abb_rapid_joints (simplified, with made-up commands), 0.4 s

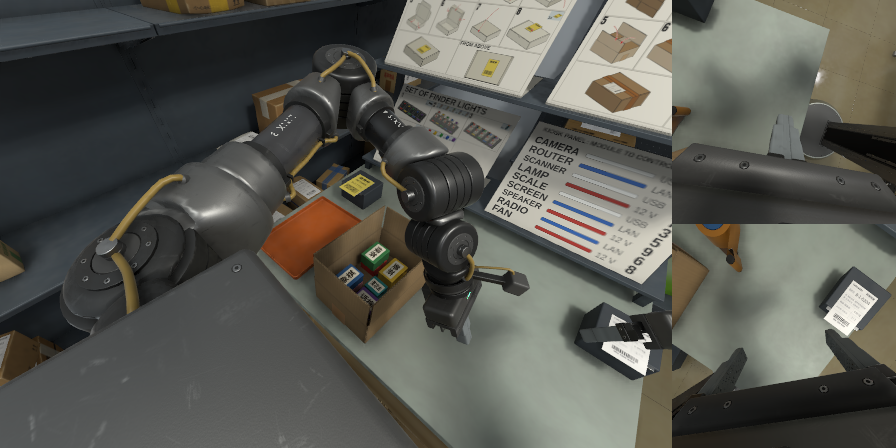R joints 102 25 -105 95 -62 4 109, 594 -127 236, 19 24 -95, 79 -61 0, 110. L joints 99 27 -105 134 -51 -13 113, 391 53 226, 8 -46 -88, -98 -18 0, 0. Torso joints 819. Base. Head 49 46. Camera 103 61 696, 46 52 -72, 75 -66 0
T_ROB_R: MoveAbsJ [101.5,25.3,-105.3,95.3,-61.6,3.6,109.2], v10, fine, tool0;
T_ROB_R: g_MoveTo 110.0;
T_ROB_L: MoveAbsJ [99.5,27.1,-104.6,134.3,-51.3,-13.0,113.4], v10, fine, tool0;
T_ROB_L: g_MoveTo 0.0;
Set_torso [818.7];
Set_base [0.0,0.0,0.0];
Set_head [48.8,46.1];

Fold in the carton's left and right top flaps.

T_ROB_R: MoveAbsJ [101.6,25.0,-105.3,95.2,-61.7,3.6,109.4], v100, fine, tool0;
T_ROB_L: MoveAbsJ [99.4,27.7,-104.7,134.6,-51.2,-12.9,112.9], v80, fine, tool0;
T_ROB_L: g_MoveTo 0.4;
Set_base [-0.1,0.0,3.7];
